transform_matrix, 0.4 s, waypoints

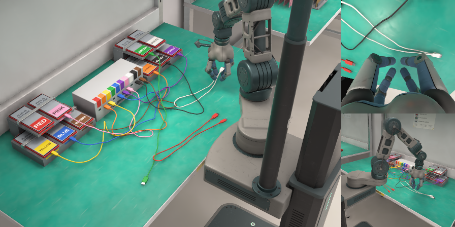R 385 -310 73, 0 0 -100, -42 -91 0, 24, tips 0 -22 157, 22 0 157, 0 21 158, -21 0 157. Base. Camera -368 1107 1201, 44 -63 -64, -82 -58 0
matrix: 0.906 -0.422 0.003 0.385 -0.422 -0.906 -0.004 -0.310 0.004 0.003 -1.000 0.073; gripper: 0.024; thumb: 0.000 -0.022 0.157; index: 0.022 0.000 0.157; middle: 0.000 0.021 0.158; ring: -0.021 0.000 0.157
base: 0.000 0.000 0.000

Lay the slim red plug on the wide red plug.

matrix: 0.953 0.303 0.000 0.364 0.303 -0.953 -0.001 -0.272 0.000 0.001 -1.000 0.071; gripper: 0.025; middle: 0.000 0.022 0.157
